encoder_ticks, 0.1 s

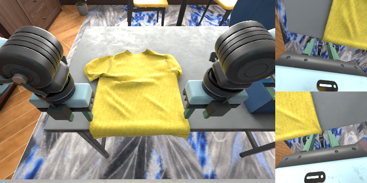R joints 132 46 -94 132 95 -88 85, 384 -166 75, 0 -1 -100, 1 -100 1, 44. L joints 124 45 -87 133 -87 93 -92, 378 160 70, 0 0 -100, 1 -100 0, 44. Torso joints 305. Base. Head 0 54. Camera 218 0 415, 58 0 -81, 0 -100 0
3548,2566,978,3549,3133,1048,3020,44,3460,2557,1064,3557,1059,3104,1005,44,305,0,0,2048,2047,2668

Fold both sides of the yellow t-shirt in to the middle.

3548,2568,984,3500,3138,1038,2972,44,3464,2503,1069,3530,1066,3109,1033,44,305,0,0,2048,2047,2666
